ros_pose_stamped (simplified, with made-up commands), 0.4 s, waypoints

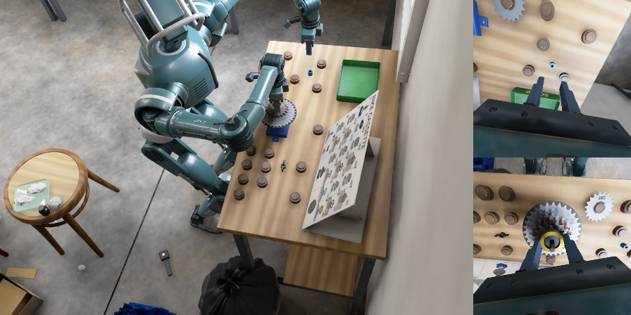R 376 1 139, 0 0 -100, -30 95 0, 42. L 442 279 149, 1 0 -100, -3 100 0, 32. Base. Camera 691 -1012 1462, -25 48 -84, 95 27 -13
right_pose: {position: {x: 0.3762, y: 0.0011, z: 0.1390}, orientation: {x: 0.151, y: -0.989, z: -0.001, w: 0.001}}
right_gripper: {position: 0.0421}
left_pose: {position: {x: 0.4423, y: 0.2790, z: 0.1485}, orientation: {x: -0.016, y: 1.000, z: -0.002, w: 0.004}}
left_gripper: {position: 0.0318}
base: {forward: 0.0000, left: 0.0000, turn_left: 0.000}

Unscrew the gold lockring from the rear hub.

right_pose: {position: {x: 0.3761, y: 0.0011, z: 0.1388}, orientation: {x: 0.435, y: -0.900, z: 0.000, w: 0.001}}
right_gripper: {position: 0.0571}
left_pose: {position: {x: 0.4423, y: 0.2790, z: 0.1486}, orientation: {x: -0.016, y: 1.000, z: -0.002, w: 0.005}}
